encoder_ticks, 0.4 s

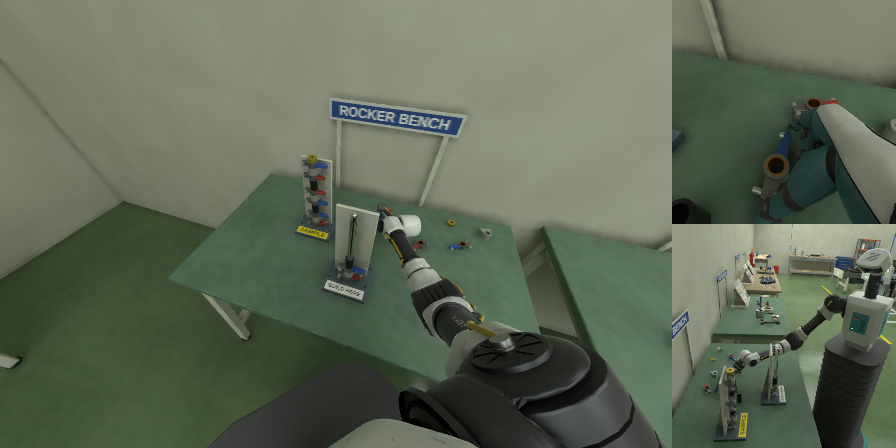R joints 27 28 56 34 -35 38, 600 -479 16, 42 40 -82, 70 -72 0, 71, tips 15 -12 123, 15 104 124, 6 43 74, -10 40 66, -22 39 59. Torso joints 340. Base. Head -26 44. Camera 85 -42 703, 62 -32 -72, -44 -90 2
2352,2367,2689,2435,1649,2479,71,15,-12,123,15,104,124,6,43,74,-10,40,66,-22,39,59,340,0,0,2048,1748,2545

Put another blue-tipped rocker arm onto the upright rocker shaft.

2352,2367,2689,2435,1648,2479,57,15,-2,124,15,98,125,6,43,74,-10,40,66,-21,39,59,340,0,0,2048,1750,2545
